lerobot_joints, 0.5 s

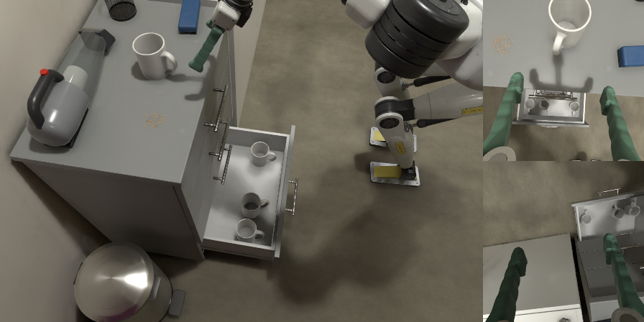R joints 170 0 -103 96 -73 38 -172, 521 19 899, -2 0 -100, 0 100 0, 124. L joints 161 43 -105 90 -74 2 -46, 773 346 917, 48 -4 -88, -7 -100 1, 124. Torso joints 185. Camera 567 977 1521, 9 -48 -87, -98 -17 -1
{"right_j1.pos": 169.8, "right_j2.pos": -0.3, "right_j3.pos": -102.7, "right_j4.pos": 95.7, "right_j5.pos": -72.7, "right_j6.pos": 38.1, "right_j7.pos": -172.4, "right_grip.pos": 100, "left_j1.pos": 161.1, "left_j2.pos": 43.1, "left_j3.pos": -105.0, "left_j4.pos": 90.2, "left_j5.pos": -73.7, "left_j6.pos": 2.3, "left_j7.pos": -46.3, "left_grip.pos": 100, "t1.pos": 184.9}

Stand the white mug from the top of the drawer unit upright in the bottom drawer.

{"right_j1.pos": 169.8, "right_j2.pos": -0.2, "right_j3.pos": -102.7, "right_j4.pos": 95.7, "right_j5.pos": -72.7, "right_j6.pos": 38.2, "right_j7.pos": -172.4, "right_grip.pos": 100, "left_j1.pos": 156.6, "left_j2.pos": 31.2, "left_j3.pos": -107.5, "left_j4.pos": 59.6, "left_j5.pos": -67.4, "left_j6.pos": 11.3, "left_j7.pos": -69.0, "left_grip.pos": 100, "t1.pos": 184.9}
